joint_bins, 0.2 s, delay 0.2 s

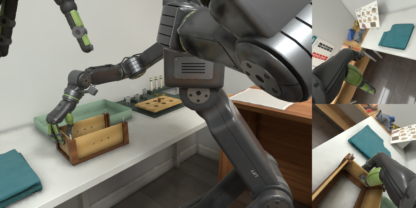R joints 57 7 -76 80 54 -55 6, 463 134 831, -2 1 -100, 45 89 0, 3, tips 15 36 124, 22 54 126, 4 53 124, -13 49 122, -27 50 110. L joints 103 121 -53 128 99 -100 26, 203 481 1174, -1 0 -100, -94 -34 1, 96, tips 15 12 123, 21 -106 124, 4 -106 125, -13 -107 122, -28 -104 102. Torso joints 436. Base. Camera -26 768 1192, 22 -92 -31, -97 -22 -3

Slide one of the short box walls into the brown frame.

128 128 128 128 128 128 128 54 128 121 128 128 137 127 128 135 129 128 141 129 128 139 129 128 128 128 128 128 128 128 255 128 128 128 128 128 128 128 128 128 128 128 128 128 128 128 128 128 128 128
